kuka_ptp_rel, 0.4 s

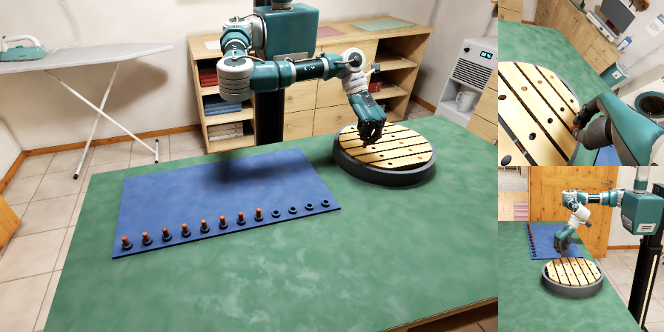R joints 85 16 -89 108 50 -82 77, 500 120 117, 0 -1 -100, 96 29 0, 4, tips 15 36 124, 24 54 125, 6 57 125, -10 41 61, -21 40 55. Torso joints 656. Base. Camera 1127 -379 586, -78 17 -61, 24 97 -4

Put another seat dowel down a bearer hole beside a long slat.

PTP_REL {A1 -0.97, A2 -13.62, A3 -0.25, A4 -7.37, A5 -1.11, A6 -0.61, A7 0.58}
GRIP(0.0)
SET_torso({t1 4.0})
